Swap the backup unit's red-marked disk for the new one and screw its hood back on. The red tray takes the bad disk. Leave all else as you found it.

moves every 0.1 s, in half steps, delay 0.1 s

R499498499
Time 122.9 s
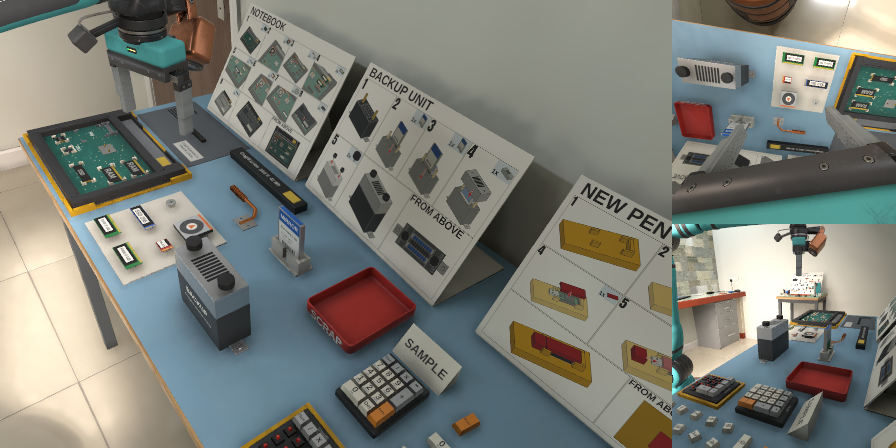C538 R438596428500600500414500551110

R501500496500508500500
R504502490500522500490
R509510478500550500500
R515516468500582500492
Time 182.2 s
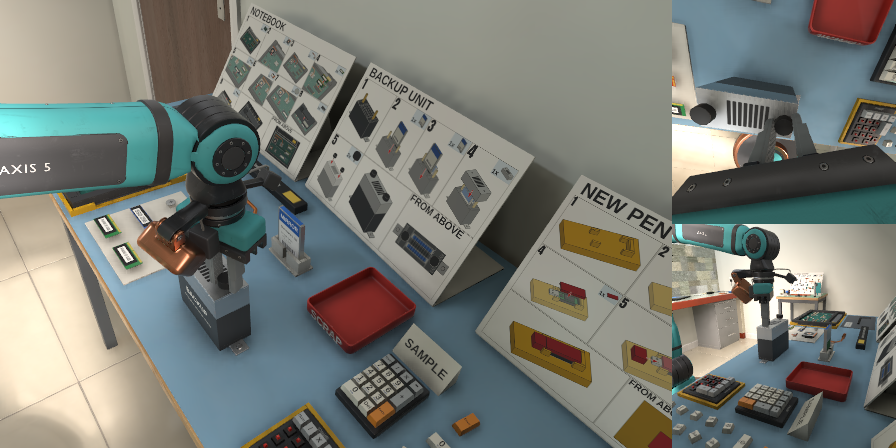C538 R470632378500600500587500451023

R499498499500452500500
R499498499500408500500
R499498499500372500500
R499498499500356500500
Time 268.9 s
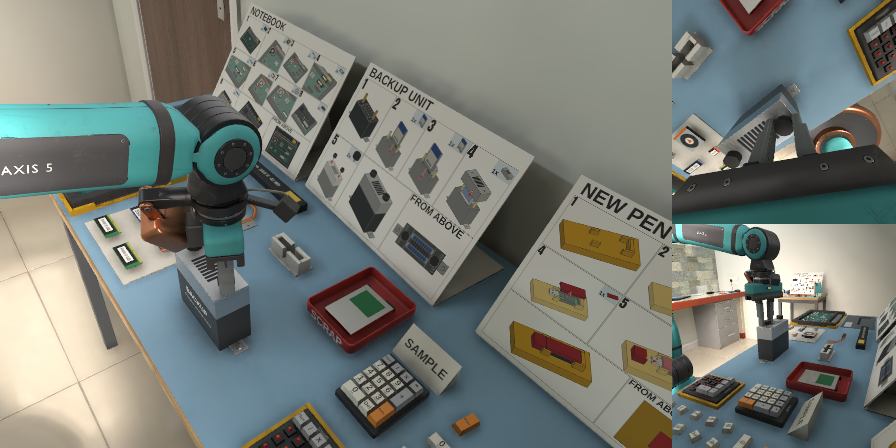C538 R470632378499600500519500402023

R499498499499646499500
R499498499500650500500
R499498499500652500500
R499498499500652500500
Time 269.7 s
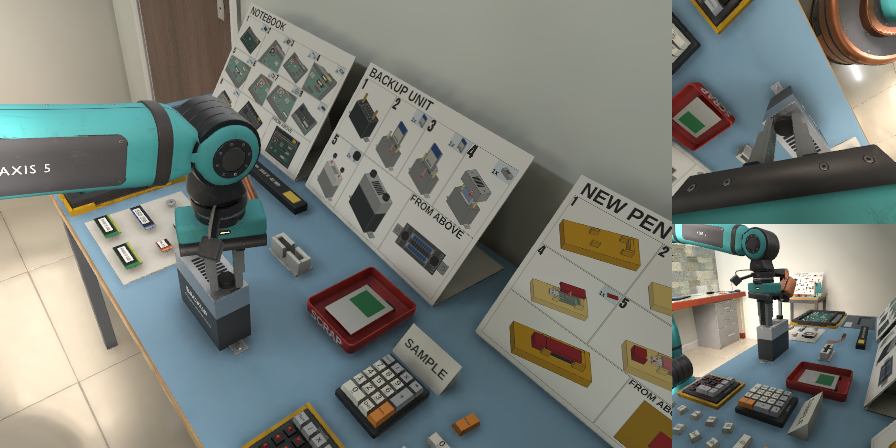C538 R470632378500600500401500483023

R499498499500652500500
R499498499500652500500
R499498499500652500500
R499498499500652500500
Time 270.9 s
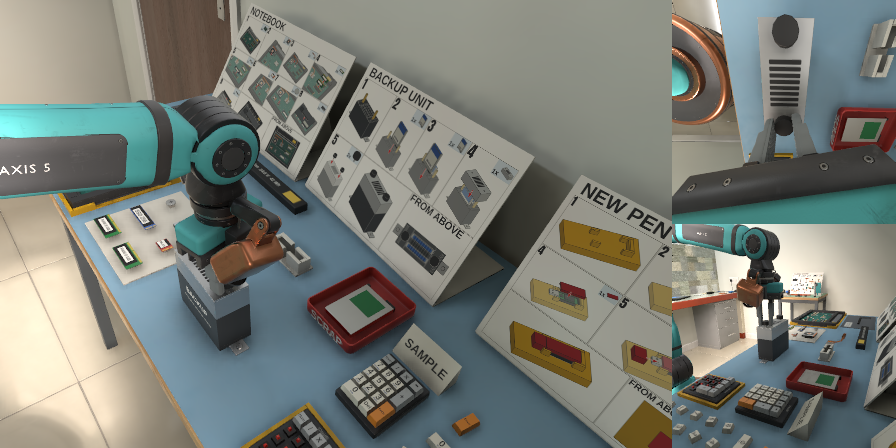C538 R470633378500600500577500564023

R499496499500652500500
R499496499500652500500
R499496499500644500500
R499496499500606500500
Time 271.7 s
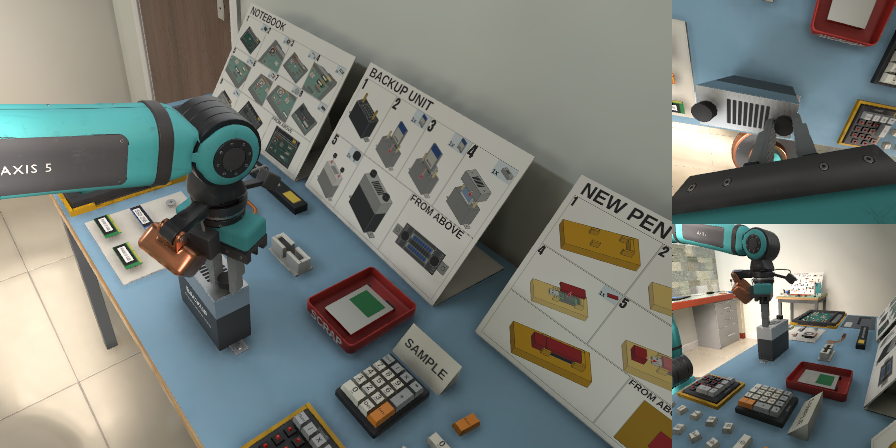C538 R470633378500600500588500452023

hold
R499496499500454500511
R499496499500408500500
R499496499500368500500
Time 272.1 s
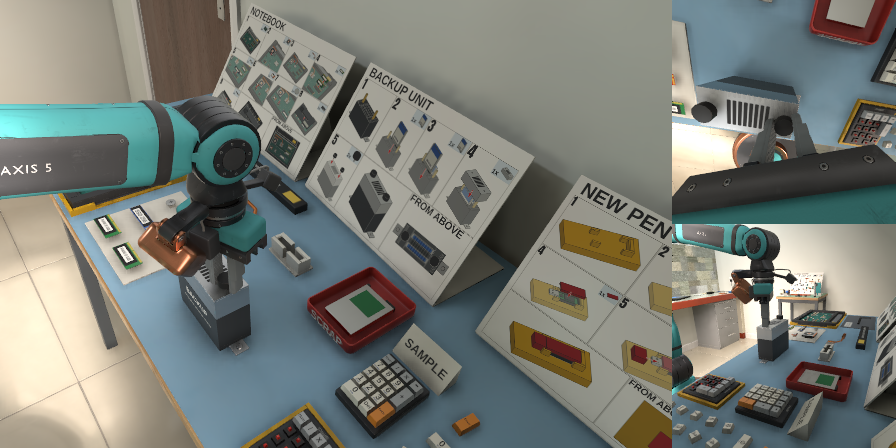C538 R470633378500600500592500461023

R499496499500354500500
R499496499500350500500
R499496499500348500500
R499498499500348500500
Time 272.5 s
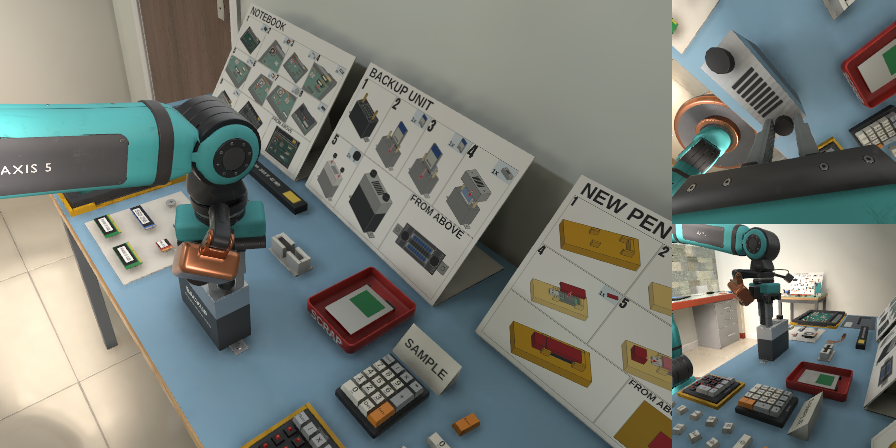C538 R470632378500600500596500528034

R499498499500348500500
R499498499500348500500
R499498499503348500500
R499498499503348500500
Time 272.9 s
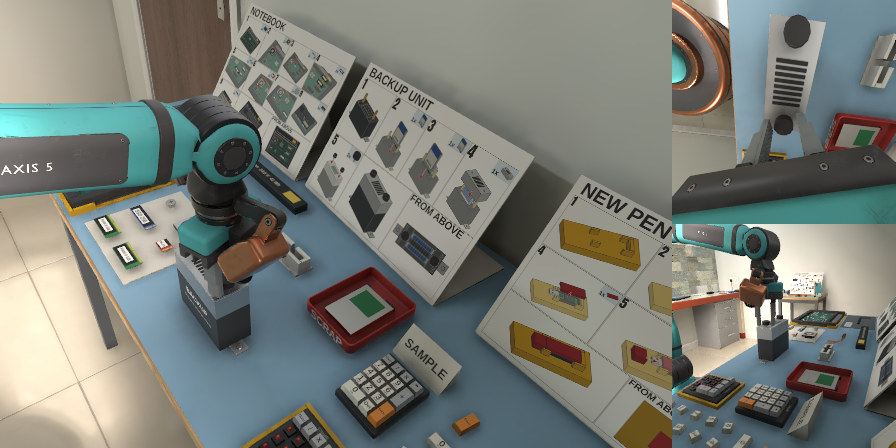C538 R471632378500600499534501594034

R499498499501348499500
R499498499500348500500
R497498500500348500500
R497498500500348500500
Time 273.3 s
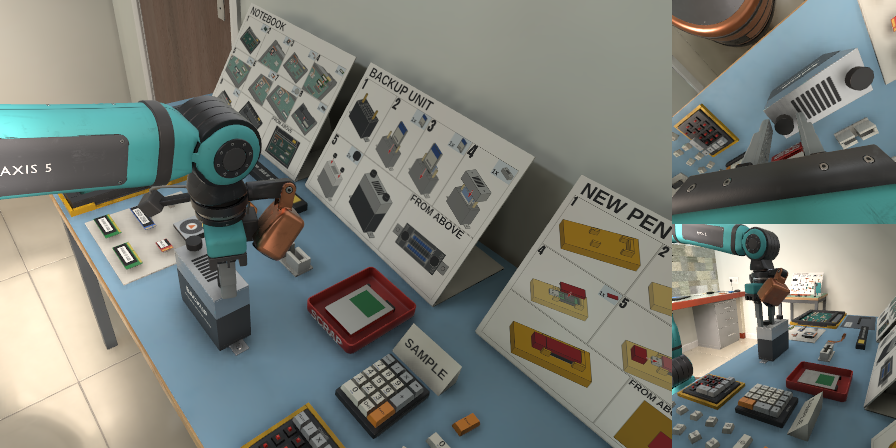C538 R471632378500600500453500588034

R497498500500348500500
R497496497501348499500
R499498499501348501500
R499498499501348501500
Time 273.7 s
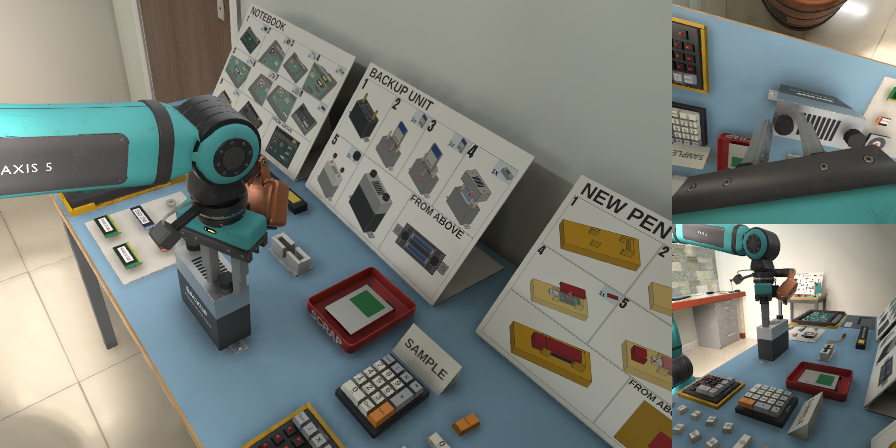C538 R470632378500600500403500524034

R499498499500348500500
R499498499500348500500
R499496499500348500500
R499498499500348500500
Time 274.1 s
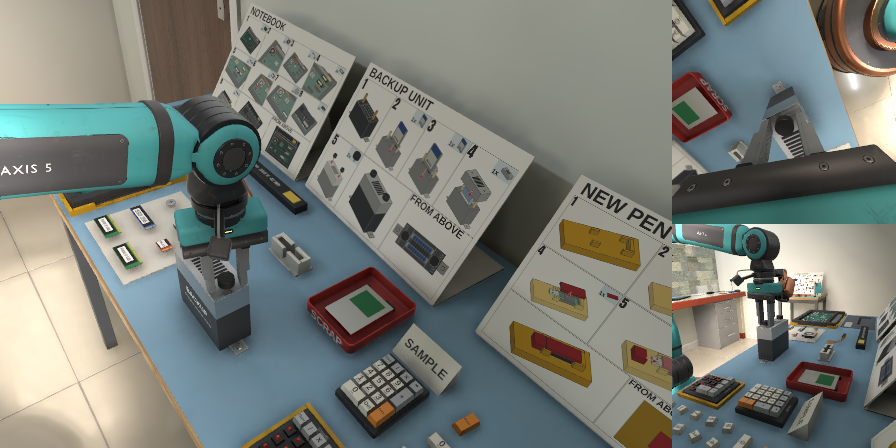C538 R470632378500600500417500444034

R499498499500348500500
R499498499500348500500
R497498500500356500500
R497498500500394500500
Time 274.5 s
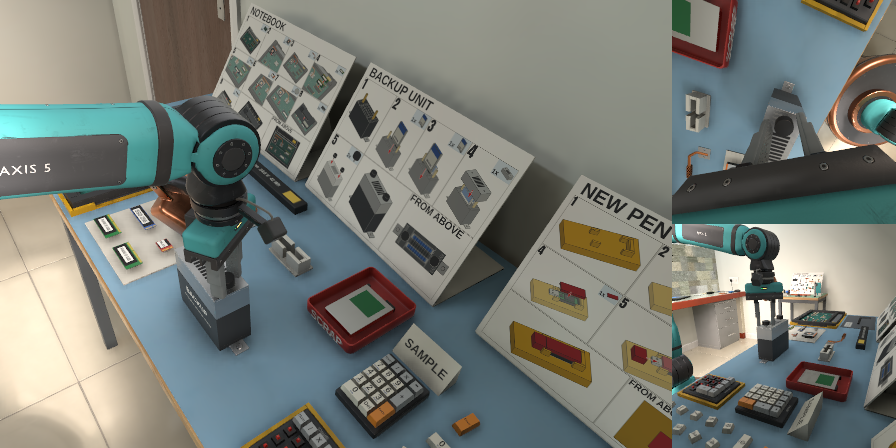C538 R471632378500600500476500403034

hold
hold
R499496499500494500466
hold
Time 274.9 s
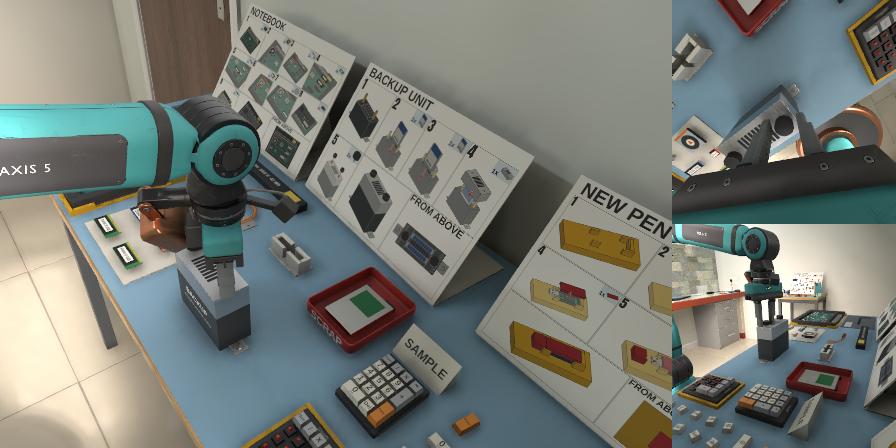C538 R470633378500600500522500403034

hold
hold
R499498499500508500500
R499498499500546500500
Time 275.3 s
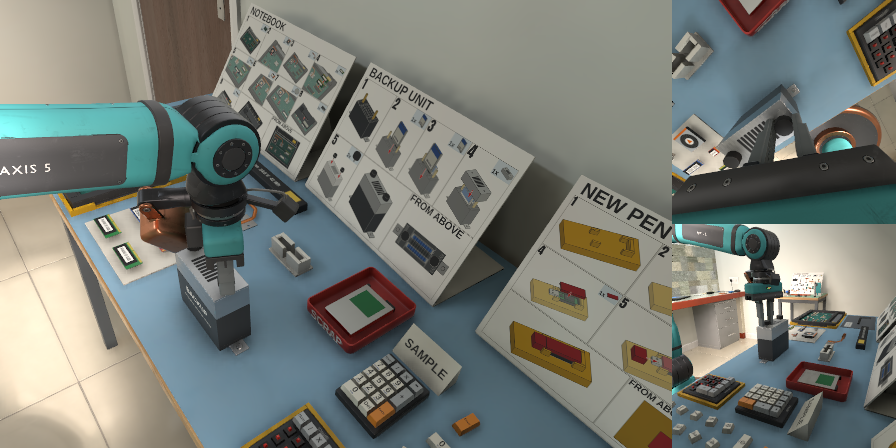C538 R470632378500600500522500403023

R499498499500592500500
R499498499500628500500
R499498499500644500500
R499498499500650500500
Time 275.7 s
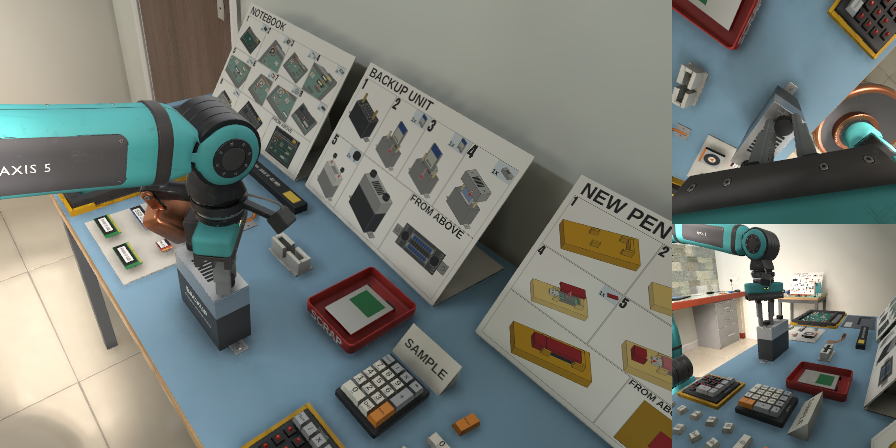C538 R470632378500600500475500403023

R499498499500650500500
R499498499500652500500
R499498499500652500500
R499498499500652500500
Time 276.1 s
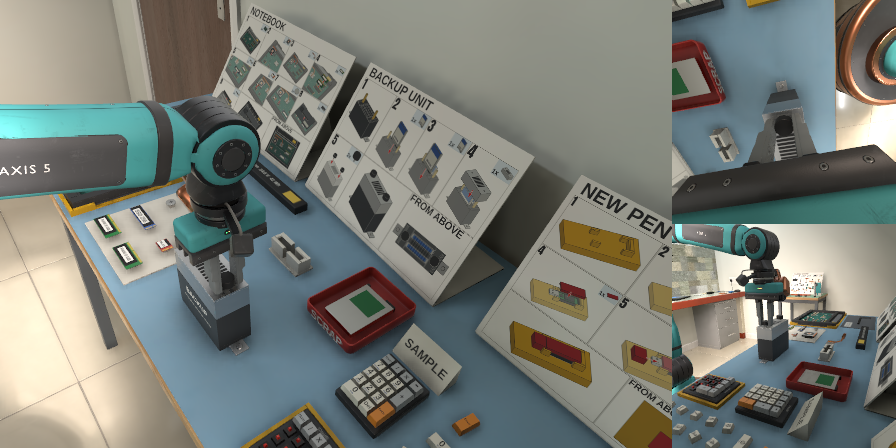C538 R470632378500600500417500444023

R499498499500652500500
R499496499500652500500
R499496499500652500500
R499496499500652500500
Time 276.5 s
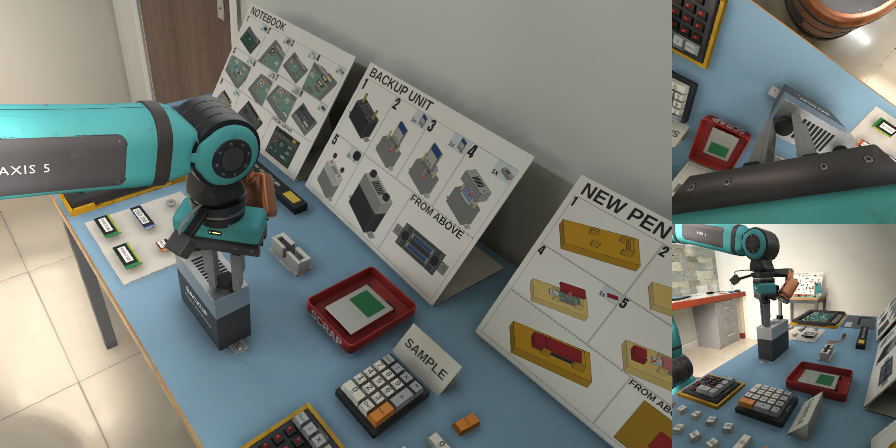C538 R470633378500600500406500534023

R499496499500652500500
R499496499500652500500
R499496499500652500500
R499496499500652500500
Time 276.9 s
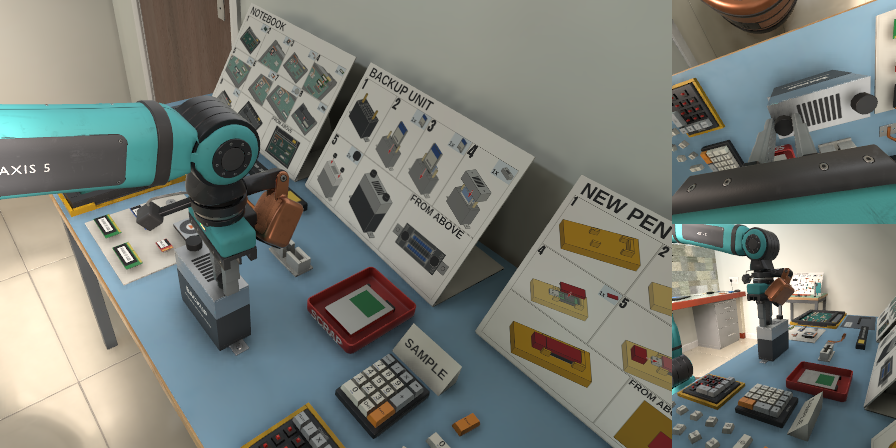C538 R470633378500600500453500588023

R499496499500652500500
R499496499500652500500
R499496499500652500500
R499496499500652500500
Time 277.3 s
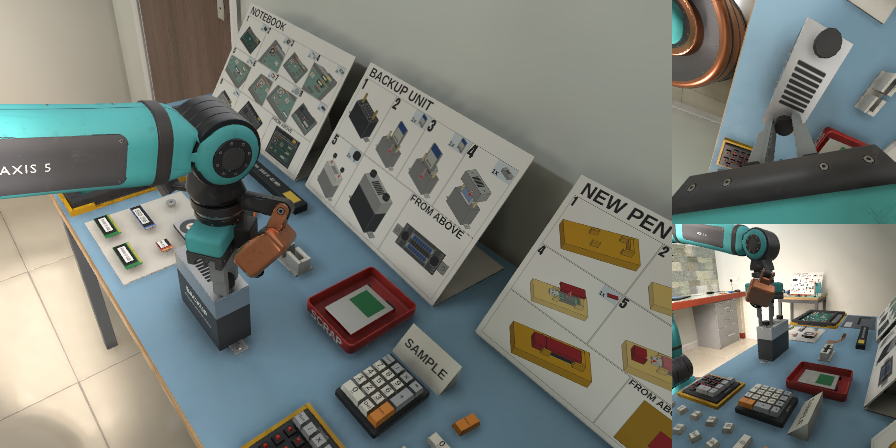C538 R470633378500600500534500594023

R499496499500652500500
R499496499500652500500
R499496499500652500500
R499496499500652500500
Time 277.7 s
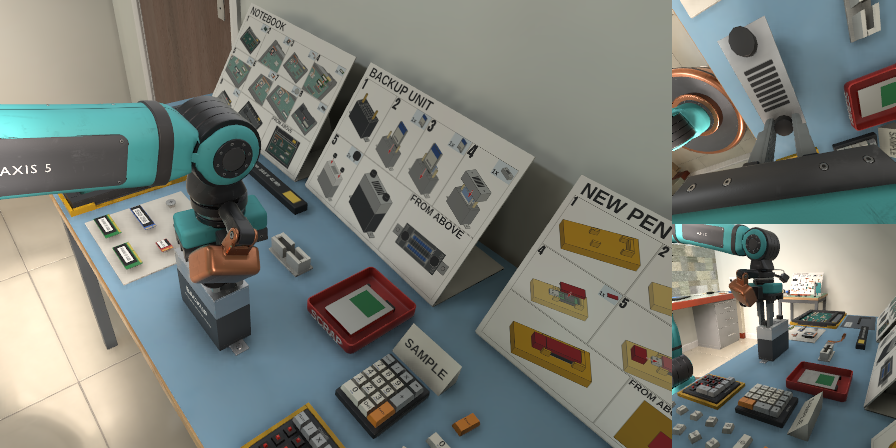C538 R470633378500600500593500537023

R499496499500644500500
R499496499500606500500
hold
R499496499500524500500
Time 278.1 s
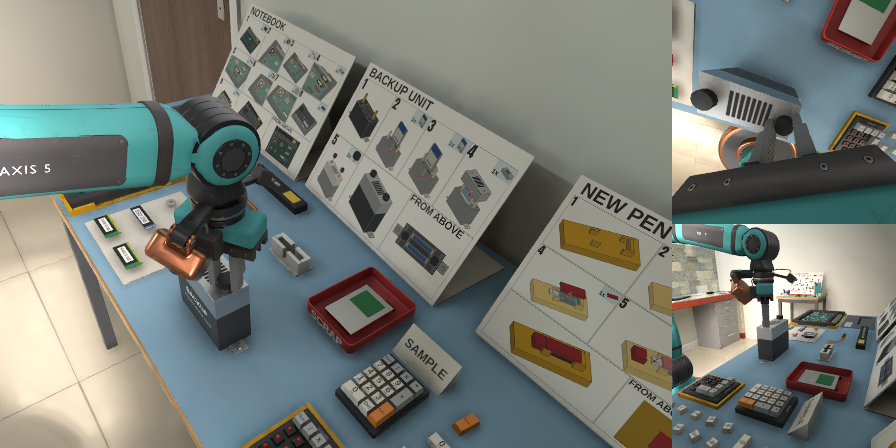C538 R470633378500600500590500457023

hold
hold
hold
hold
R499496499500454500511
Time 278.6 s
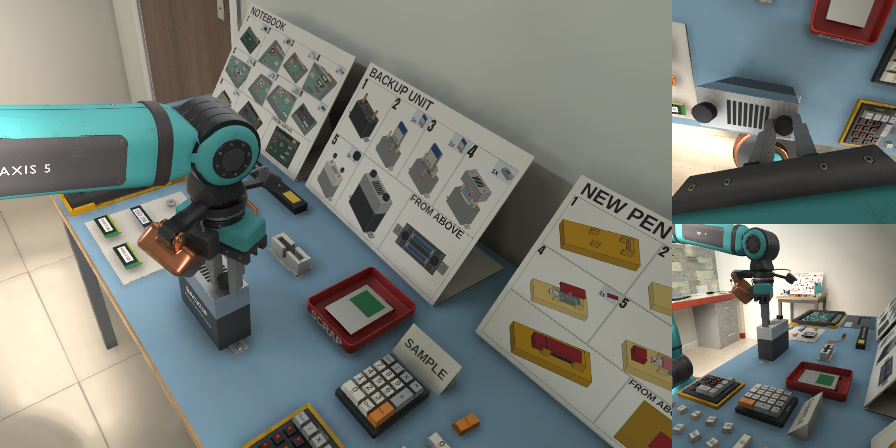C538 R470633378500600500588500452023

R499496499500408500500
R499496499500368500500
R499498499500354500500
R499498499500350500500
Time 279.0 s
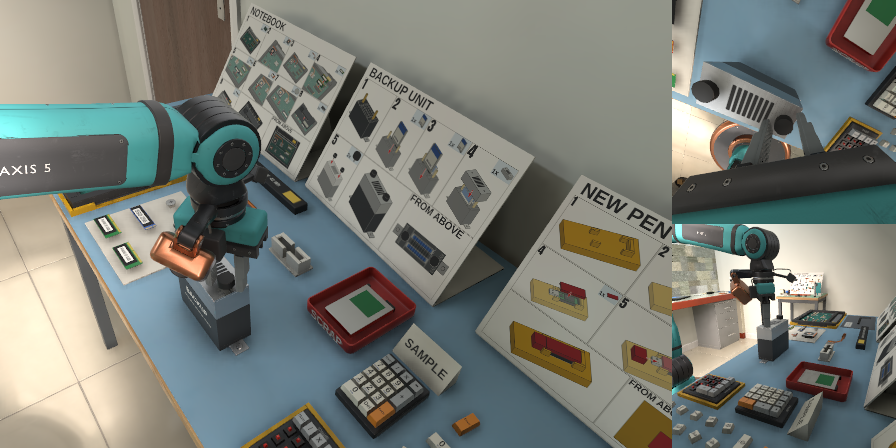C538 R470632378500600500600500497034

R499498499500348500500
R499498499501348499500
R499498499501348499500
R499498499501348499500
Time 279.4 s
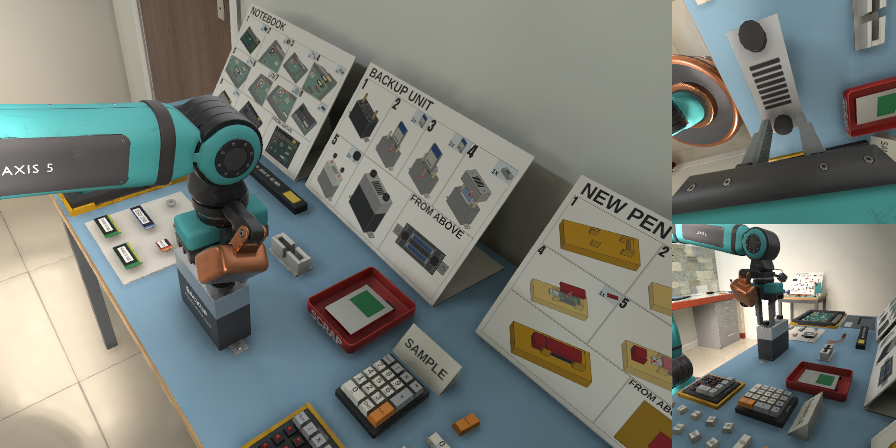C538 R471632378499600500576501565034

R497498500501348499500
R497498500500348500500
R496498499500348500500
R497498497501348499500
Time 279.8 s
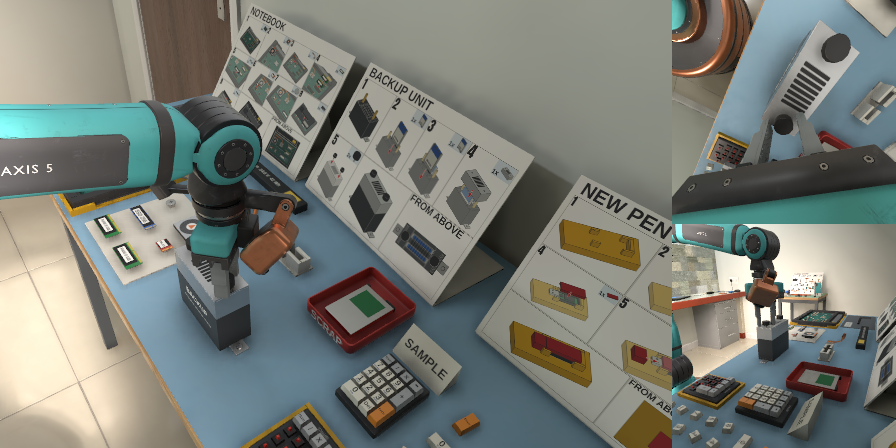C538 R470632378499600500493500600034

R499496499501348499500
R499496499501348499500
R499498499500348500500
R499498499500348500500
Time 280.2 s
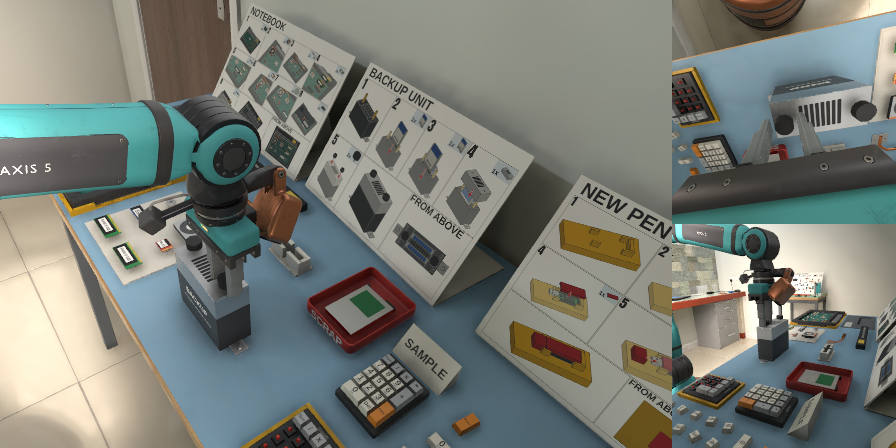C538 R470632378500600500421500561034

R499498499500348500500
R499498499500348500500
R499498499500348500500
R499498499501348501500
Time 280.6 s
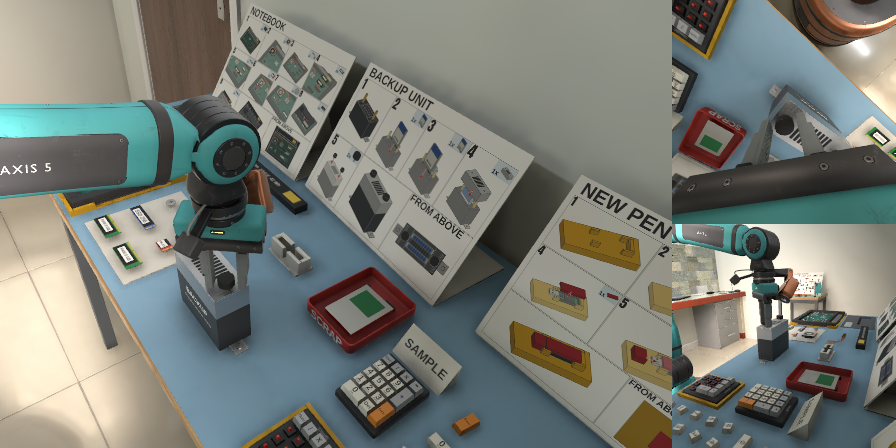C538 R471632378500600500400500492034

R497498500501348501500
R497498500500348500500
R497498500500348500500
R499496499500348500500
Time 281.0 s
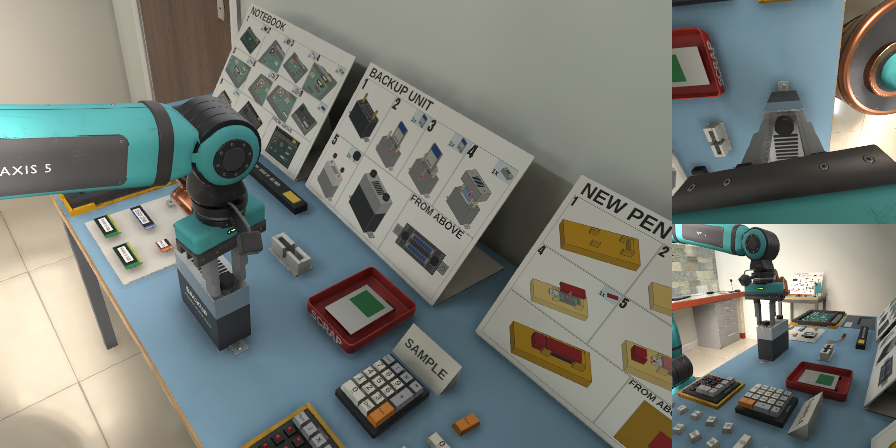C538 R470633378500600500448500415034

R499496499500356500500
R499498499500396500500
R499498499500440500500
hold
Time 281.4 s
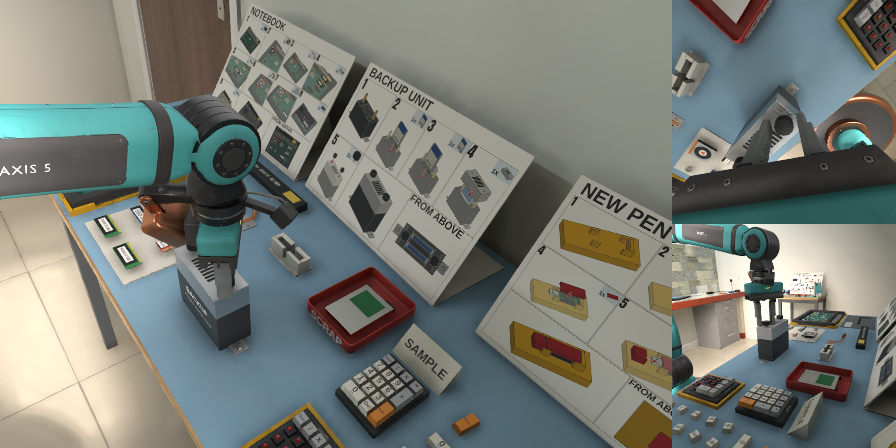C538 R470632378500600500517500401034

R499498499500494500466
hold
R499498499500500500500
hold
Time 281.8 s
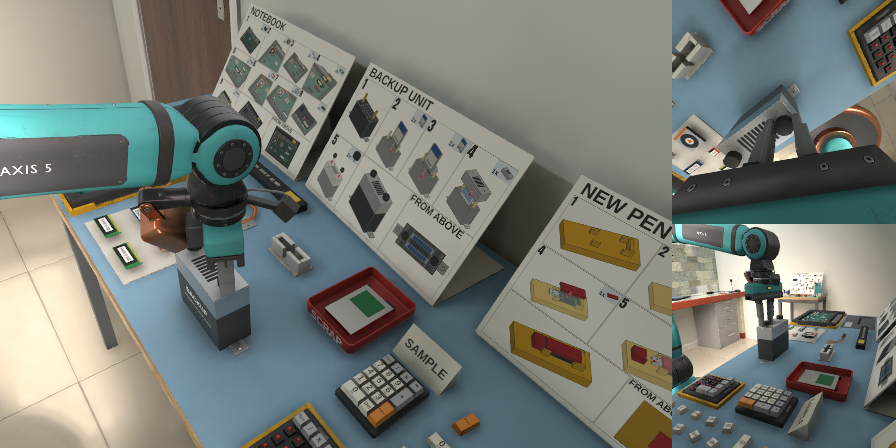C538 R470632378500600500522500403023

R499498499500508500500
R499498499500546500500
R499498499500592500500
R499498499500628500500
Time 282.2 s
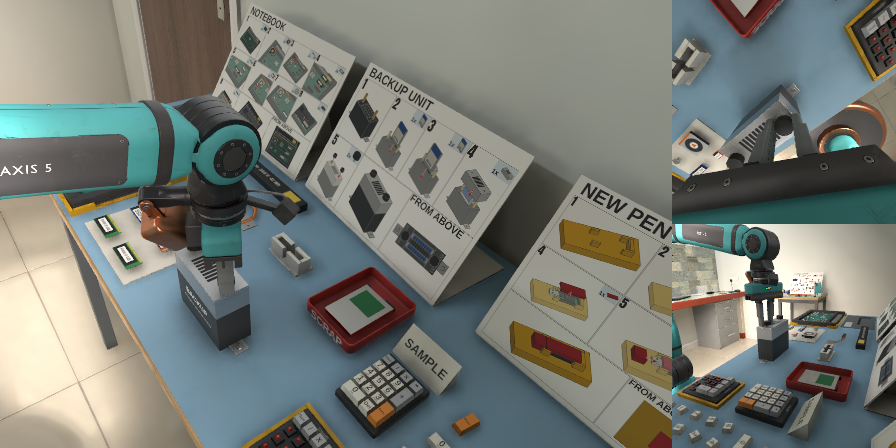C538 R470632378500600500511500401023

R499498499500644500500
R499498499500650500500
R499498499500652500500
R499498499500652500500
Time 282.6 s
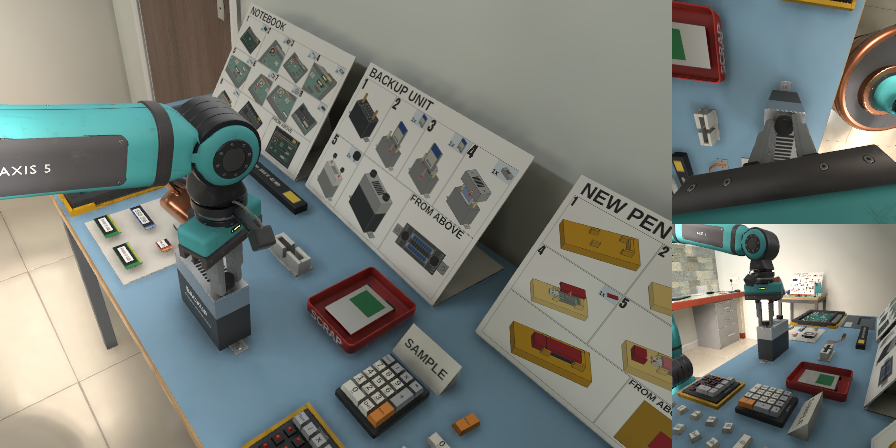C538 R470632378500600501430500428023

R499498499499652501500
R499498499499652501500
R499496499499652501500
R499496499500652500500
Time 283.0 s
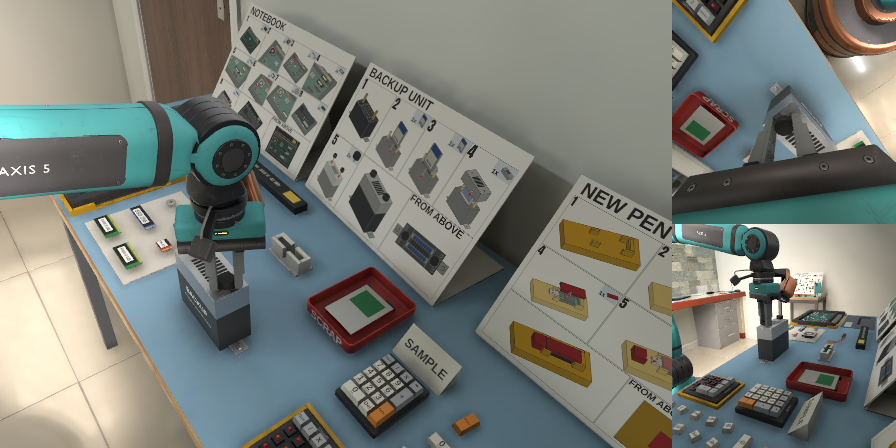C538 R470633378500600500400500493023

R500496500500652500500
R500496500500652500500
R500496500500652500500
R500496500500652500500
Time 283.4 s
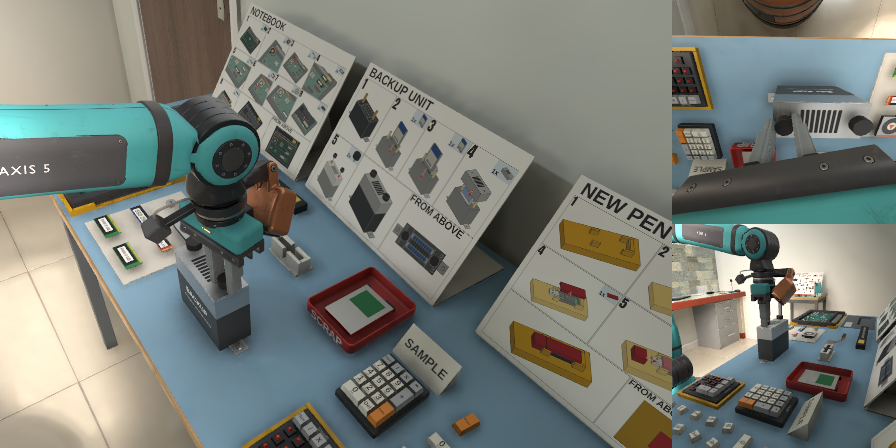C538 R470633378500600500428500570023

R500496500500652500500
R500496500500652500500
R500496500500652500500
R500496500500652500500
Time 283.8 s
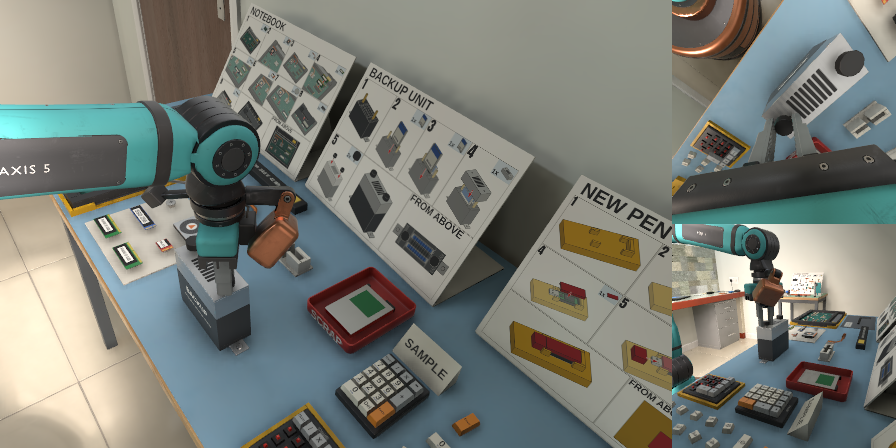C538 R470633378500600500514500599023

R501496499500652500500
R500496497500652500500
R500496497500652500500
R500496497500652500500
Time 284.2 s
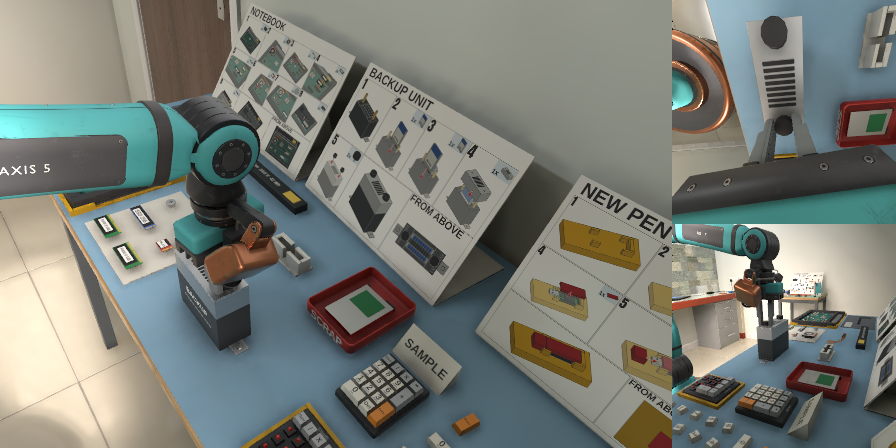C538 R470633378500600500577500564023

R500496497500652500500
R500496497500652500500
R500496497499644501500
R499496499499606501500
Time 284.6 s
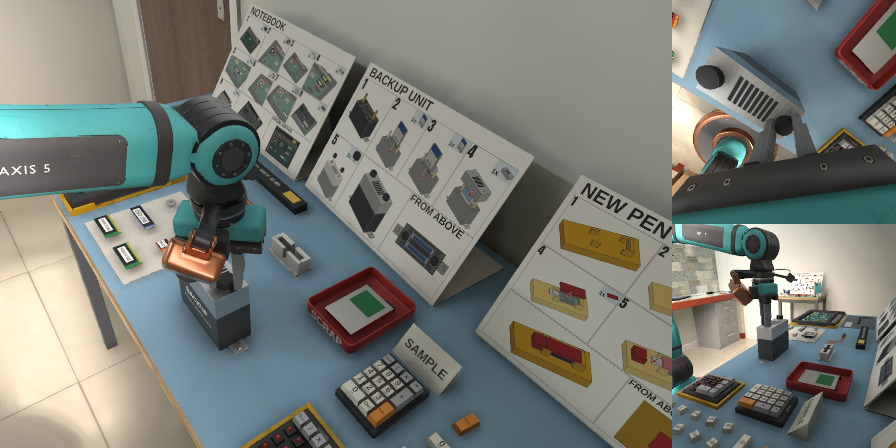C538 R470633378500600500599500486023

hold
R499496499500524500500
hold
hold
